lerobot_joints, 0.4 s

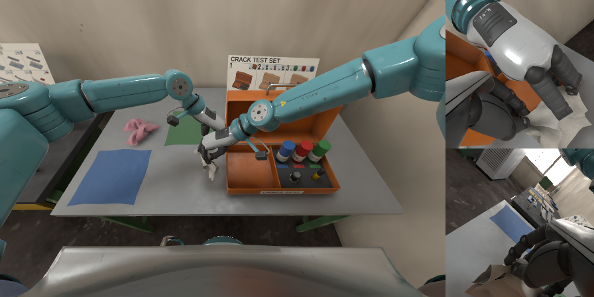R joints 111 19 -131 107 -21 8 111, 389 40 977, 0 21 -98, 0 98 21, 0, tips 15 49 121, 29 52 124, 4 58 125. L joints 88 27 -93 90 102 -60 -31, 454 40 978, -7 13 -99, -1 99 14, 0, tips 15 -46 122, 21 -55 125, 4 -54 125. Torso joints 352. Base. Head 0 54. Camera 126 0 1398, 58 0 -81, 0 -100 0
{"right_j1.pos": 111.0, "right_j2.pos": 19.1, "right_j3.pos": -130.5, "right_j4.pos": 106.9, "right_j5.pos": -21.4, "right_j6.pos": 8.3, "right_j7.pos": 111.3, "right_grip.pos": 0, "right_thumb_x.pos": 14.7, "right_thumb_y.pos": 48.6, "right_thumb_z.pos": 121.1, "right_index_x.pos": 28.8, "right_index_y.pos": 52.4, "right_index_z.pos": 124.1, "right_middle_x.pos": 3.6, "right_middle_y.pos": 57.6, "right_middle_z.pos": 125.0, "left_j1.pos": 88.4, "left_j2.pos": 27.0, "left_j3.pos": -93.0, "left_j4.pos": 89.7, "left_j5.pos": 101.9, "left_j6.pos": -59.8, "left_j7.pos": -30.5, "left_grip.pos": 0, "left_thumb_x.pos": 14.7, "left_thumb_y.pos": -45.7, "left_thumb_z.pos": 122.2, "left_index_x.pos": 21.3, "left_index_y.pos": -55.2, "left_index_z.pos": 125.2, "left_middle_x.pos": 4.5, "left_middle_y.pos": -54.4, "left_middle_z.pos": 124.7, "t1.pos": 352.1, "forward.pos": 0.0, "left.pos": 0.0, "turn_left.pos": 0.0, "pan.pos": 0.1, "tilt.pos": 54.3}

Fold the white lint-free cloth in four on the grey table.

{"right_j1.pos": 109.3, "right_j2.pos": 23.7, "right_j3.pos": -130.2, "right_j4.pos": 108.6, "right_j5.pos": -22.7, "right_j6.pos": 9.0, "right_j7.pos": 108.6, "right_grip.pos": 0, "right_thumb_x.pos": 19.1, "right_thumb_y.pos": 70.1, "right_thumb_z.pos": 109.6, "right_index_x.pos": 20.0, "right_index_y.pos": 38.2, "right_index_z.pos": 116.0, "right_middle_x.pos": 4.7, "right_middle_y.pos": 48.0, "right_middle_z.pos": 120.4, "left_j1.pos": 88.4, "left_j2.pos": 23.0, "left_j3.pos": -93.6, "left_j4.pos": 87.6, "left_j5.pos": 100.1, "left_j6.pos": -59.7, "left_j7.pos": -28.2, "left_grip.pos": 0, "left_thumb_x.pos": 18.7, "left_thumb_y.pos": -70.4, "left_thumb_z.pos": 109.1, "left_index_x.pos": 19.6, "left_index_y.pos": -35.3, "left_index_z.pos": 115.7, "left_middle_x.pos": 5.0, "left_middle_y.pos": -45.7, "left_middle_z.pos": 120.0, "t1.pos": 352.1, "forward.pos": 0.0, "left.pos": 0.1, "turn_left.pos": 0.0, "pan.pos": 0.1, "tilt.pos": 54.3}
